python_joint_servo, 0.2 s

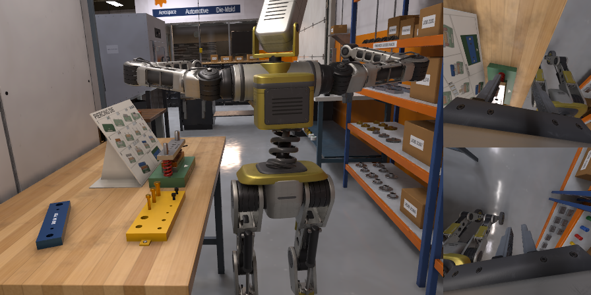R joints 123 85 -107 116 100 -104 12, 338 -384 1083, 0 0 -100, 34 -94 0, 18. L joints 113 68 -106 120 110 -102 42, 317 289 1052, -25 4 -97, -17 -99 0, 66. Torso joints 447. Base. Camera -1123 251 1283, 97 -5 -25, -6 -100 -4
right.servo_j([2.152, 1.481, -1.860, 2.032, 1.750, -1.808, 0.214])
right.gripper.move(0.018)
left.servo_j([1.975, 1.188, -1.846, 2.093, 1.920, -1.775, 0.733])
left.gripper.move(0.066)
torso.move(0.447)
base.move(0.000, 0.000, 0.000)

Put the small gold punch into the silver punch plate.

left.servo_j([1.975, 1.190, -1.846, 2.096, 1.921, -1.776, 0.734])
base.move(0.000, 0.000, 0.101)
